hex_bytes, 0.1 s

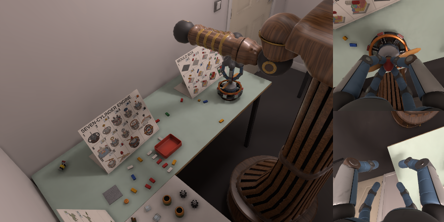R 652 1038 1501, 0 100 0, -95 0 32, 83, tips 0 -51 178, 52 0 179, 0 51 178, -52 0 179. L 349 1010 1322, 0 100 0, 34 0 94, 22, tips 0 21 179, 21 0 179, 0 -20 178, -20 0 178. Base. Camera 1965, -6 70 72, 100 9 0

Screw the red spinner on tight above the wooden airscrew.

8008008008008008009398008008008008008008008008008008008008017FD8097FD804978F6C8008008008008008008077EF8098027FE80F800800800
